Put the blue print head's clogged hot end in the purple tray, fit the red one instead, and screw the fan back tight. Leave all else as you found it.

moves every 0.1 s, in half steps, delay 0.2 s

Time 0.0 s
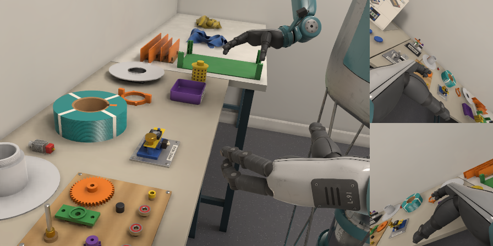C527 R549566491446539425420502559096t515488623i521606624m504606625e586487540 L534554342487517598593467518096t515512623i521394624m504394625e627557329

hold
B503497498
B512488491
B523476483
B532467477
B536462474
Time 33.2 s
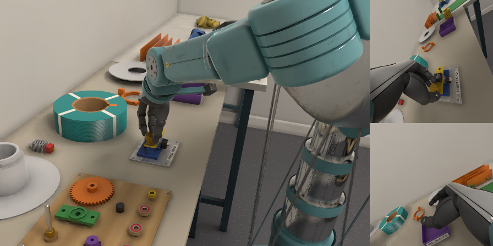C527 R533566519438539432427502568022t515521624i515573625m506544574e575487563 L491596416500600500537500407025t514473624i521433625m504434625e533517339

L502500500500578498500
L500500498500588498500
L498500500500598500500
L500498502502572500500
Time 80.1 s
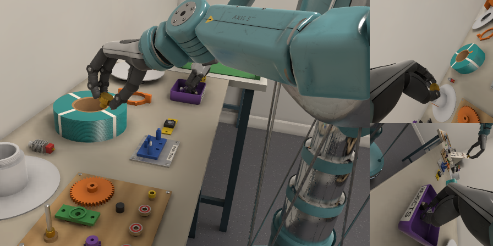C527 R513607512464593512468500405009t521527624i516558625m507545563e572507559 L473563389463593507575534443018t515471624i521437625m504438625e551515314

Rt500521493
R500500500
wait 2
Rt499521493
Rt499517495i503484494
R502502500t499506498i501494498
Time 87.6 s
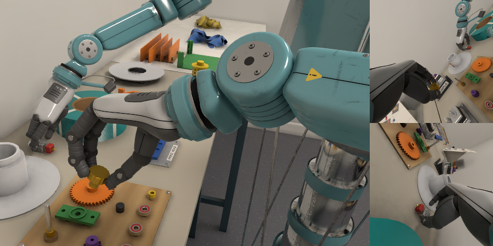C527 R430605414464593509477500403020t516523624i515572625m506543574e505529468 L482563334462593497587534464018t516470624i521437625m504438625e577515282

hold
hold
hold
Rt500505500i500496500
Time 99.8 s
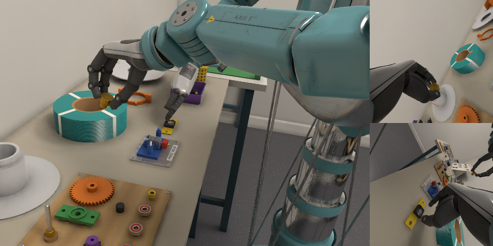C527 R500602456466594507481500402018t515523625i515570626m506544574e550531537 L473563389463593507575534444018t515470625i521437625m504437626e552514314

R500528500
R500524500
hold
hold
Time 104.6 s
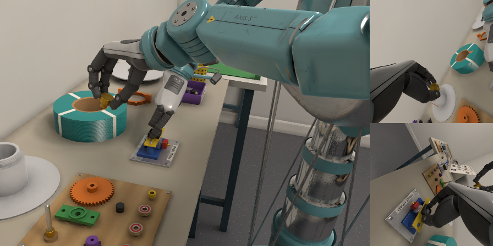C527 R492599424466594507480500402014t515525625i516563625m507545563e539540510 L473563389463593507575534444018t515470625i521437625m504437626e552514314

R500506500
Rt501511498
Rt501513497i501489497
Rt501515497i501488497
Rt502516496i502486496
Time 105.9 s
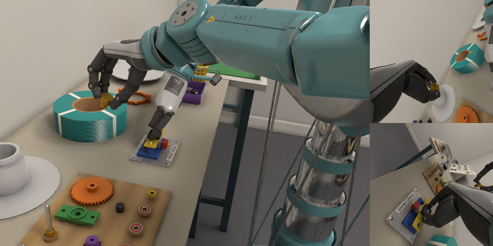C527 R492599424466594507480500402013t515526624i516563626m507545563e539540510 L473563389463593507575534444018t515470625i521437625m504437626e552515314

hold
R500502500t501513497i501488497
R500506500500498500500t500504499i500497499
R500504500t500499500i500501500
R498502500500500500500t500499500i500502500 L500500502500498500500
R498490500t500498500i500502500 L509502511502492496500
R500478502500502500500t500498500i500503500 L520506524505482491500
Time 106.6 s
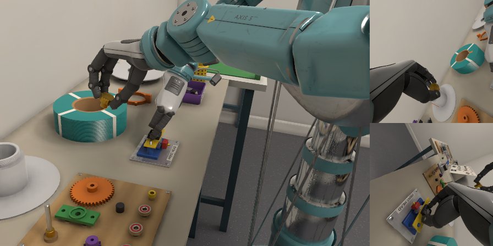C527 R492599424466594506481500402015t515524625i515564626m507545563e539540510 L473563389463593507575534444018t515470625i521437625m504437626e552514314

R499460514498504500500t500495500i500508500m500499502 L530514541511466487500
R501448530496508500500t500496500m500499506 L537520551514452483500
R502442564490516501500t501499500 L537528553514442481500t501487496i500509497
R505444596486524499500m500500506 L535532549512438479500t501485495i499511497m500506498e485564582
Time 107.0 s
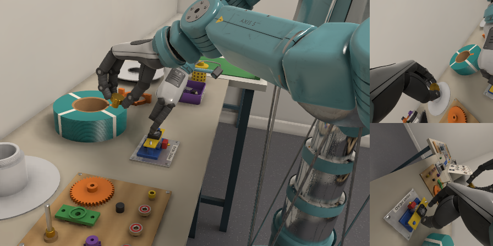C527 R492593426466594506479499402021t515520625i515570626m507544564e539539512 L478566395469595506586531460018t515470625i521437625m504437626e551520318

R507452616484528499500t500501500m500500506 L532538545510438479500t501483494i499512496e484556590
R507460622484530499500 L530542539508438479500t502482494e489552595
R508466626484532497500 L525548536506436479500m501506497e493548601
R508468626484532497500 L523552534502436480500e497540603
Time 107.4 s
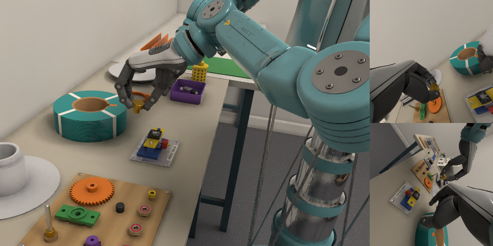C527 R494582446466594502463489408023t515520625i515573626m507544572e546534530 L485573405482598504598518504018t514470624i521437625m504437626e549533334

R507470622486528497500 L523556534500438482500e501532602
R506472612488522499500 L523560530501444484500
R504478582492516499500m499500501 L516550521499458488500
R503486550494510499500 L509536513497474492500
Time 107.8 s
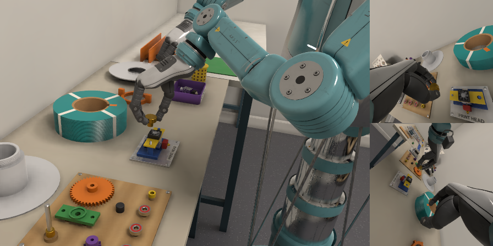C527 R495575472468595499444480420023t515520625i515573626m507544573e561522549 L491584412495600501588504548018t514470624i521437625m504437625e548542356

R500494524498504500500 L505520506500488496500t502485496i499510497m500506498
L502508502500496498500t502488497i500508498m500505499
L500502500
hold
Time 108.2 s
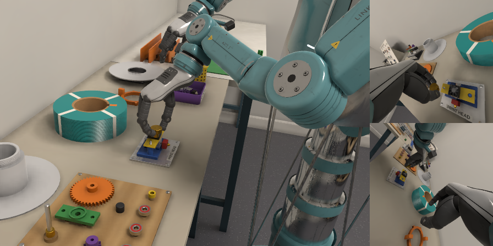C527 R496573481468595497439477424023t515520625i516573626m506544574e567512557 L493591415500600500578500562018t515470624i521437625m504437625e550545367

hold
hold
L492506505
L485514507
L485518507
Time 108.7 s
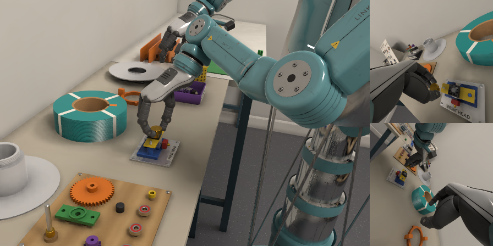C527 R496573481468595497439477424023t515520625i516573626m506544574e567512557 L493591415500600500578500562018t515470624i522437626m504437626e550545367

L490520503
L496518502
L500514500
hold
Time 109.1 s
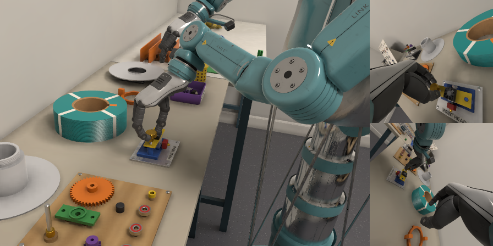C527 R496573481468595497439477424023t515520625i516573626m506544574e567512557 L490595416500600500578500562018t515470624i522437626m504437626e549544370

Lt501486496i499509497m500504498
Lt501487496i499508497
hold
Lt501486496i499508497
L500502500500508500500t501482495i499511497m500505498
L500502500500522500500t502480494i499512496m500506498
L500500500500550500500
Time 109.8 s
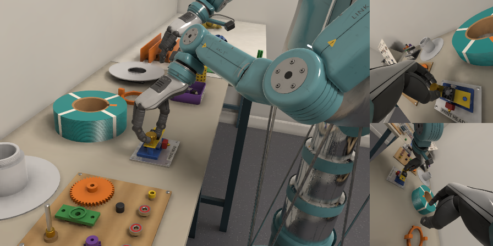C527 R496573481468595497439477424023t515520625i516573626m506544574e567512557 L490596416500600500578500562018t515471624i522438625m504438625e550545370

L500502502500582500500e494488414
L502502502500602500500
L502502500502610498500
L502502500502612498500e480448409
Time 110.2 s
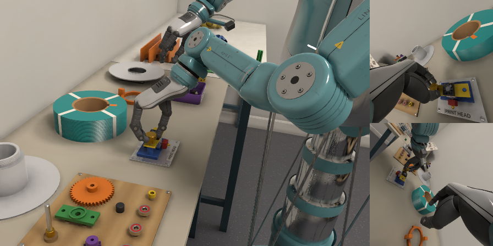C527 R496573481468595497439477424023t515520625i516573626m506544574e567512557 L490596416500600499595500532017t515470624i522438625m503438625e549544360

L502502502502612500500
L504502502502606500500
L504502500502594498500
L504502500500584498500
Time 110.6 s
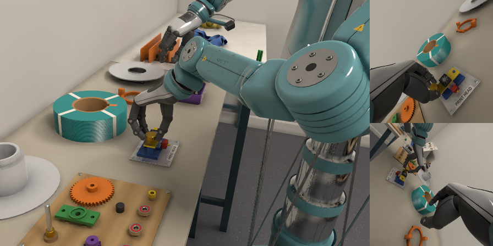C527 R496573481468595497439477424023t515520625i516573626m506544574e567512556 L491596416500600499589500455017t515470624i522438625m503438625e545534342

L502502500500574500500
L502502500500568500500
L500502500500566498500
L500502500500560498500
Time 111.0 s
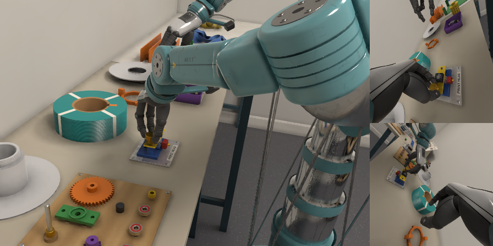C527 R496573481468595497439477424023t515520625i516573626m506544574e567512556 L491596416499600499541500409017t515470624i522438625m503438625e534519339

L502500500502548500500
L502500500502536500500
L500502502500532498500t500483494
L500502502500530500500t500487496i499509497m501504498
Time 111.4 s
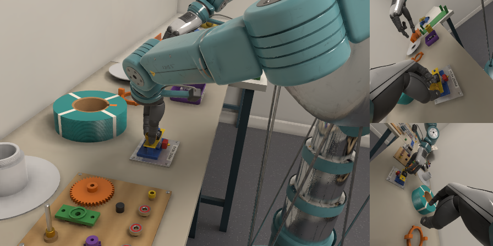C527 R496573481468595497439477424023t515520625i516573626m506544574e567512556 L491596416499600500506500400017t515470624i522438625m503438625e533519343

L502502500500530500500t500486496
L502500500500530500500t501483495i499510497m501505498
L500500500498530500500t501481494i499511496
L500500500498530500500t501483495i499510497
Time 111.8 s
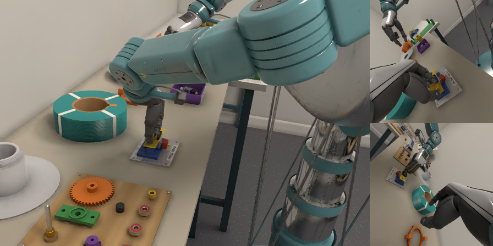C527 R496573481468595497439477424023t515520625i516573626m506544574e567512556 L491596416500600500484500401018t515471624i522438625m504438625e532521348

L500500500500532500500t502481494i499511496
L500502500500532500500t501486496i499508497m500504498
L500502500500532500500
L500500500500530500500t502484495i499509497m501505498
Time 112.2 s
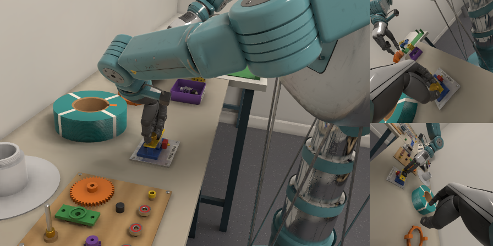C527 R496573481468595497439477424023t515520625i516573626m506544574e567512556 L491596416500600500460500409018t514471624i521438625m504438625e530521357

L500500502500530500500t502482495i499511497
L500500502498530500500t502480494i499512496m501506498
L500500502498518500500
L500500502500506500500
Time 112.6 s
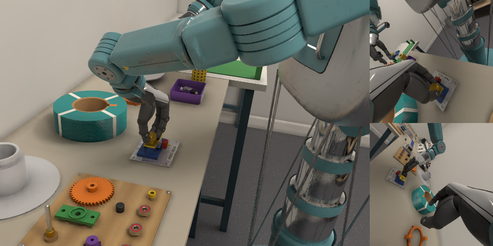C527 R496573481468595497439477424023t515520625i516573626m506544574e567512556 L491597416500600501443500418018t515471624i521438625m504438625e529520364

hold
L502500500500500500500
hold
hold
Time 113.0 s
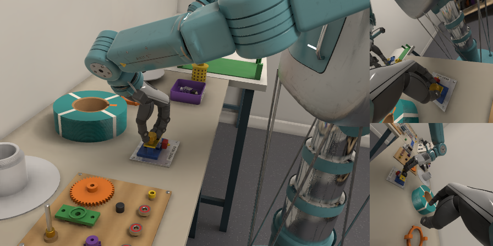C527 R496573481468595497439477424023t515520625i516573626m506544574e567512556 L491596416500600500436500423018t515471624i521438625m504438625e528520369

hold
L500500502500494500500t501490497i500506498m500503499
L500500502500482500500t501500500i500501500m500501500e499498470
L500500500500450500500t500501500i500499500m500499500
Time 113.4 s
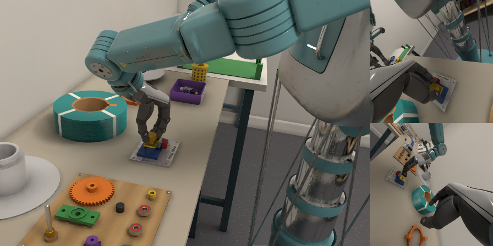C527 R496573481468595497439477424023t515520625i516573626m506544574e567512556 L491596416500600500436500423018t515471624i521438625m504438625e528520368

L500500500498418500500t500501500i500498500m500498500
L502500498500408500500t500501500i500497500m500497500
L502498500502412500500e520490414
L500500500502416502500m500498500
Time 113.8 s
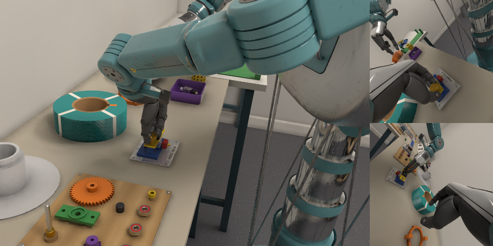C527 R496573481468595497439477424023t515520625i516573626m506544574e567512557 L491596416500600499481499402023t515473625i521436625m504436625e531521350

L500500500500424500500e508482455
L502500502502430500500e519508468
L500500504502432500500m500501500e534538477
L500500502502426500500
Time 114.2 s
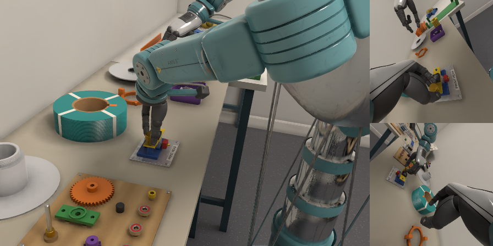C527 R496573481468595497439477424023t515520625i516573626m506544574e567512557 L491596416500600499535499406025t515474625i521434625m504433625e534518339

L498500500500418500500
L494500501500408502500
L494500501500396502500m500501499
L496500500498388500500
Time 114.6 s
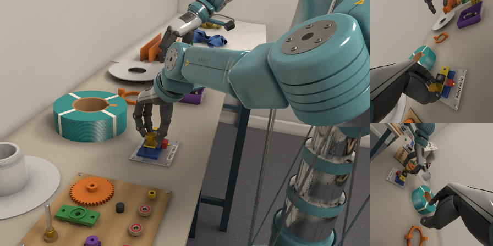C527 R496573481468595497439477424023t515520625i516573626m506544574e567512557 L492596417501600500575499434025t515474625i521434625m504433626e541527338

L496500498498386500500e522552586
L498500498498386500500e507532598
L498500500498386502500
R500500500 L498500500498396500500m500499500e500512608
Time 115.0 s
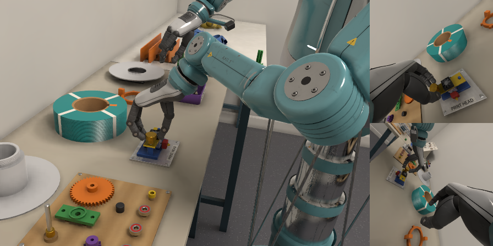C527 R496573481468595497439477424023t515520625i516573626m506544574e567512557 L490596417501600501600499508025t515474625i521434625m504434625e548541350

L502502502498436500500i500499500
L502502500498476500500
hold
L502500500
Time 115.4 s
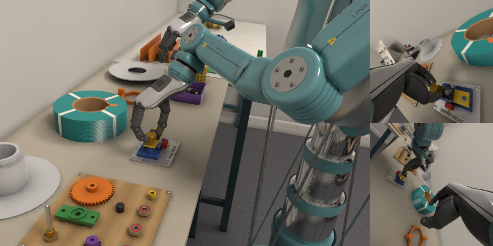C527 R496573481468595497439477424023t515520625i516573626m506544574e567512557 L490596417499600501578500562025t515474625i521434625m504433625e549544369

Lt501498499
L500500502t501494500i500504500m500504500
L498502500500504498500
L500502500500506500500t500496500i500504500m500504500
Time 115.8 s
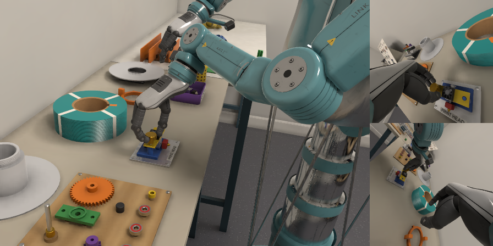C527 R496573481468595497439477424023t515520625i516573626m506544574e567512557 L490596417500600500578500562024t515473624i521434625m504433625e549544370

L500502500500510500500t500496499i500502500m500500499
L500502500500538500500t501489496i500506498m500502499
L500502500500578500500t501482494i499511496m500505498e495490420
L502502500500604500500t501482494i499511496m500506498
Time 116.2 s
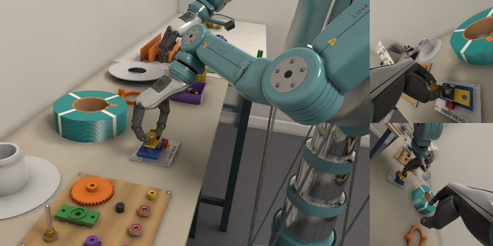C527 R496573481468595497439477424023t515520625i516573626m506544574e567512557 L490596417500600500582500557020t515470625i521436626m504435625e549544369

L502502500500612500500t501482494i499511496m500506498e486464395
L502502498500614500500
L502502498500614498500m501506498
L502502498502606498500e463432443
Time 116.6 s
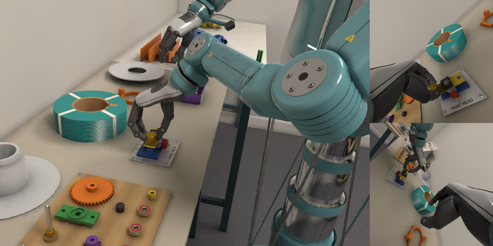C527 R496573481468595497439477424023t515520625i516573626m506544574e567512557 L491597417500600499599500487017t516469624i521437625m504436625e547540350

L502502500502594498500
L502502500502584500500
L502502500502576500500
L500502498500568500500
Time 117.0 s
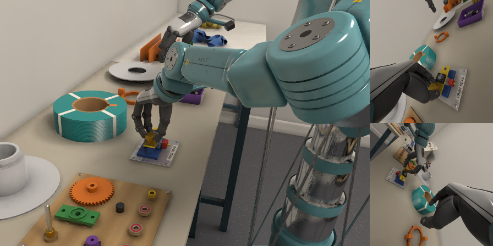C527 R496573481468595497439477424023t515520625i516573626m506544574e567512557 L491597416500600499565499424017t515469624i521437625m504436625e540527338

L498500498500562498500
L498500500500564498500
L498502500500576500500e498528546
L498502500500584500500
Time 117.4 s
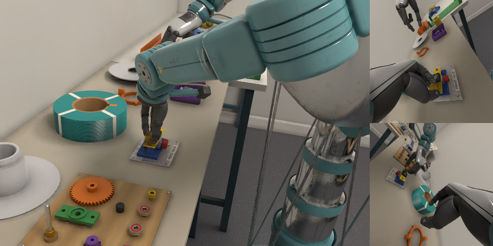C527 R496573481468595497439477424023t515520625i516573626m506544574e567512557 L491596416500600499522499402017t516469624i521437625m504436625e533517340

L500502500500590500500
L500502500500594500500
L500500502500584498500
L500500502500550498500
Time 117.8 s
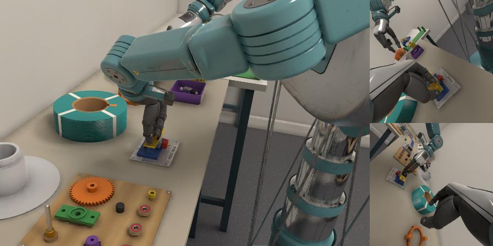C527 R496573481468595498439477424023t515520625i516573626m506544574e567512557 L491597416499600500462499408017t516469624i521437625m504436625e531521352

Lt499482494
hold
hold
L502500504498494500500t499484494i500510497m500505498
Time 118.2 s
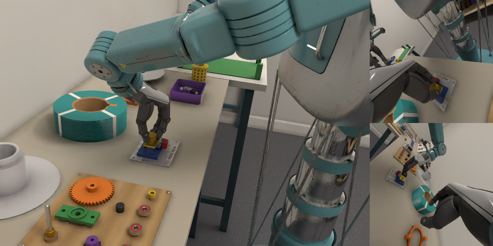C527 R496573481468595497439477424023t515520625i516573626m506544574e567512557 L491597415500600501436500423017t516469624i521437625m504436625e528520368

L502500504498482500500t499493498i500504499m500502499
L500500504500448500500t501500500i500499500m500499500
L500500502500414500500t501500500e522508392
L500498502500406500500t501501500i499498500m500498500
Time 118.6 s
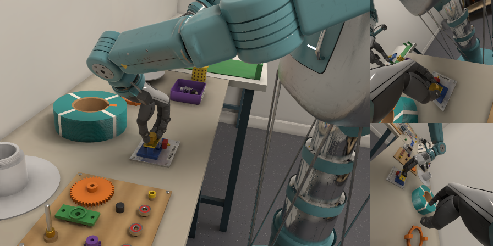C527 R496573481468595497439477424023t515520625i516573626m506544574e567512557 L491597416500600499444499417018t515470624i522437625m504436624e528520365

L502498502500412500500
L500500502502418500500i500499500
L500500502502426500500
L500500502502432500500
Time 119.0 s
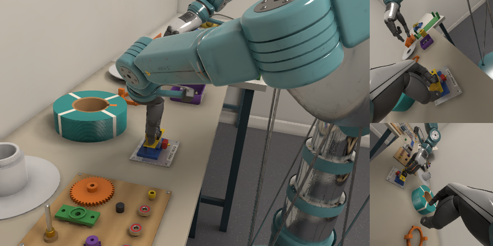C527 R496573481468595497439477424023t515520625i516573626m506544574e567512557 L491596416500600498505498400022t516472624i521435625m504434625e533521345

L502498502502434500500
L502500502500428500500i500501500
L498500502500418500500
L494500501500408500500
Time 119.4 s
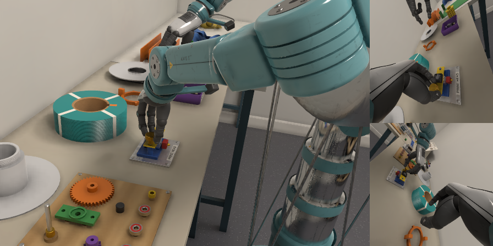C527 R496573481468595497439477424023t515520625i516573626m506544574e567512557 L492596416500600500552499415023t516472624i521434625m504434625e536520338

L494500501500396502500
L496500500498388502500
L496500498498384502500
L496500498498384500500e513544599
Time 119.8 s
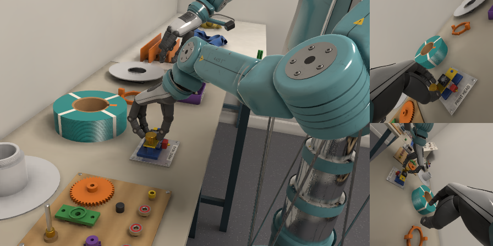C527 R496573481468595497439477424023t515520625i516573626m506544574e567512557 L491596417501600500594500467022t516472624i521435625m504434625e545534342

L498502498498384500500
L500502498498396500500
L504502500498436498500
L504500500498476498500
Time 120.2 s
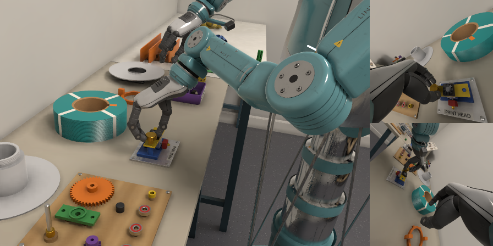C527 R496573481468595497439477424023t515520625i516573626m506544574e567512557 L490596417500600501584500554023t516472624i521435625m504434625e549544366

hold
hold
L500502500t499500500i500498500m500499500
L500502500500502500500t499496500m500504500
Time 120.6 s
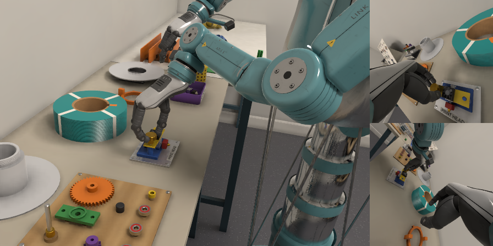C527 R496573481468595497439477424023t515520625i516573626m506544574e567512557 L490596417500600500578500563023t516472624i521435625m504434625e549545370

L500502500500504500500
L500502500500508500500t499496500i500499500
L500502500500518500500t500497499i500502500m500499500e496496480
L500502500500552500500t501489497i499507499m500502499
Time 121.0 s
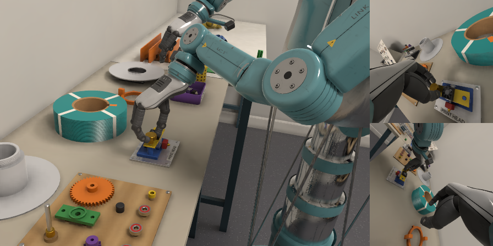C527 R496573481468595497439477424023t515520625i516573626m506544574e567512557 L490596417500600500579500561021t516471624i521433625m504436625e549545370

L500502500500590500500t501483494i499511497m501505498
L502502498500610500500t501483494e490472392
L502500498500614500500t500482494i500510497m501507498
L502500498500614500500
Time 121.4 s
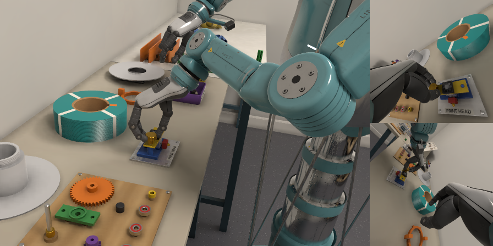C527 R496573481468595497439477424023t515520625i516573626m506544574e567512557 L491596417500600500598500519017t516468624i521436625m504435625e549543359

L502502498502612498500e467434429
L502502498502602498500
L500502500502590498500
L500502500502580500500
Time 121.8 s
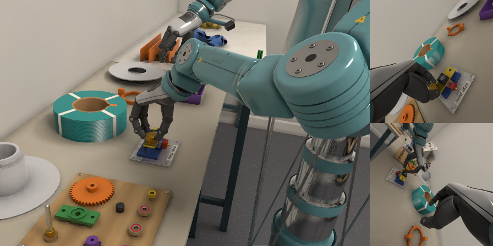C527 R496573481468595497439477424023t515520625i516573626m506544574e567512557 L491597416500600499577499436017t516468624i521437625m504435625e542529339

L500500498502572500500
L498502498500566500500
L498502500500562500500
L498500500500568500500
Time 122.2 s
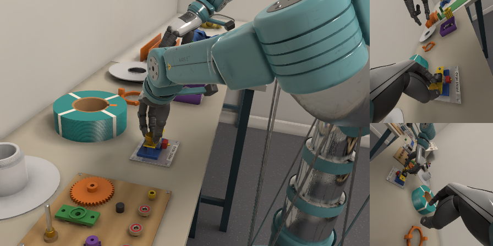C527 R496573481468595497439477424023t515520625i516573626m506544574e567512557 L491597416500600500538500408017t516468624i521437625m504435625e535519338

L498500500500578500500e495530553
L498502500500586498500
L498502500500592498500
L498502502500594500500
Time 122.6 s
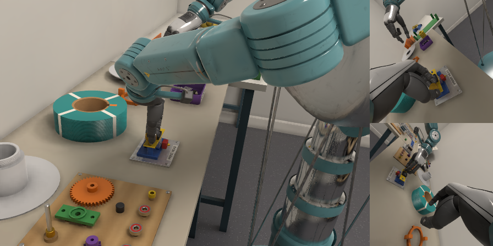C527 R496573481468595497439477424023t515520625i516573626m506544574e567512557 L491597416500600500488500401017t517468624i521437625m504436625e532520345

L500500502500572500500
L500500502500536500500
Lt498483494i499508497m500507497
hold
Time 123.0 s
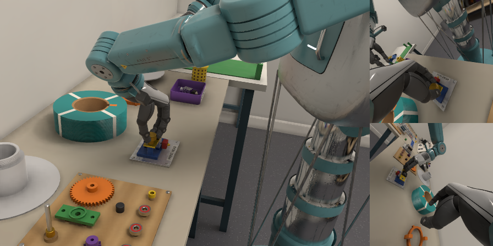C527 R496573481468595497439477424023t515520625i516573626m506544574e567512557 L491597415500600500437500422017t517468624i521437625m504436625e528520366

hold
L502500504498494498500t498488496i500506498m500505498
L502498504498482500500t499496499i500502500m500501500
L500500504498448500500t500501500i500499500m500499500e511506423
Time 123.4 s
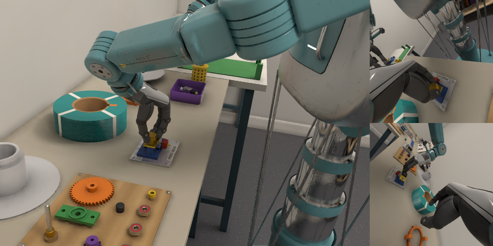C527 R496573481468595497439477424023t515520625i516573626m506544574e567512557 L491597415500600500437500423017t517469624i521437624m504436625e528520367

L500500504500414500500i500498500m500498500
L502500502502404500500t501500500i500498500
L502498500502412500500e525494417
L500498502502418500500
